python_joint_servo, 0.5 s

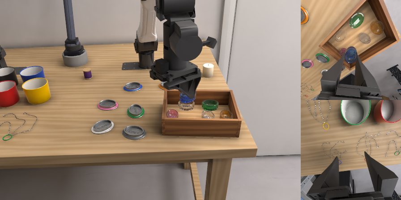R joints 1 29 70 85 90 -1, 398 -298 116, -7 0 -100, -3 100 0, 75. L joints -12 30 73 77 89 -70, 433 420 95, 1 -1 -100, 85 53 0, 33. Camera 1054 337 475, -84 -3 -54, 0 100 -5
right.servo_j([0.009, 0.507, 1.222, 1.484, 1.569, -0.017])
right.gripper.move(0.075)
left.servo_j([-0.211, 0.522, 1.266, 1.351, 1.556, -1.224])
left.gripper.move(0.033)

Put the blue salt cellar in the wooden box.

left.servo_j([-0.219, 0.558, 1.219, 1.361, 1.556, -1.203])
left.gripper.move(0.029)
